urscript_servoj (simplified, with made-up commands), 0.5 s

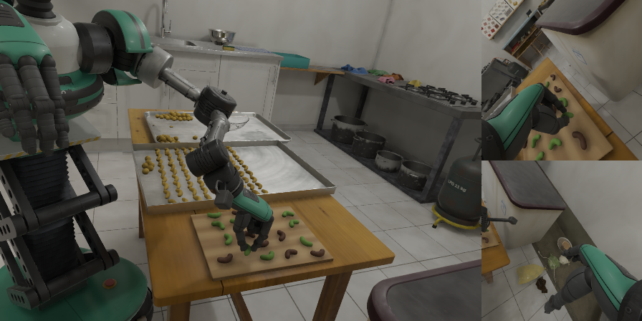R joints 96 52 -50 122 69 -105 58, 488 -168 337, 0 0 -100, 100 0 0, 96, tips 15 -12 123, 21 106 124, 4 106 125, -13 107 122, -28 104 102. L joints 76 29 -72 86 30 -100 100, 616 163 48, 0 1 -100, -64 -77 -1, 0, tips 15 -36 124, 16 -56 126, 6 -44 67, -10 -41 60, -21 -41 54. Torso joints 161. Base. Camera 903 -307 490, -54 74 -41, 76 63 13
right: servoj([1.6821, 0.9095, -0.8677, 2.1301, 1.2105, -1.8375, 1.0086])
right: rq_move(0)
right: set_thumb([0.015, -0.012, 0.123])
right: set_index([0.021, 0.106, 0.124])
right: set_middle([0.004, 0.106, 0.125])
right: set_ring([-0.013, 0.107, 0.122])
right: set_little([-0.028, 0.104, 0.102])
left: servoj([1.3309, 0.5060, -1.2650, 1.5073, 0.5156, -1.7443, 1.7375])
left: rq_move(255)
left: set_thumb([0.015, -0.036, 0.124])
left: set_index([0.016, -0.056, 0.126])
left: set_middle([0.006, -0.044, 0.067])
left: set_ring([-0.010, -0.041, 0.060])
left: set_little([-0.021, -0.041, 0.054])
set_torso([0.161])
set_base([0.000, 0.000, 0.0000])

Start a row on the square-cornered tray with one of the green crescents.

right: servoj([1.6853, 0.9089, -0.8657, 2.1290, 1.2125, -1.8398, 1.0079])
left: servoj([1.2857, 0.7923, -1.2038, 1.7493, 0.5777, -1.7900, 1.7827])
left: set_thumb([0.016, -0.042, 0.122])
left: set_index([0.018, -0.049, 0.123])
left: set_ring([-0.010, -0.041, 0.059])
set_torso([0.160])
set_base([0.000, 0.000, -0.0001])
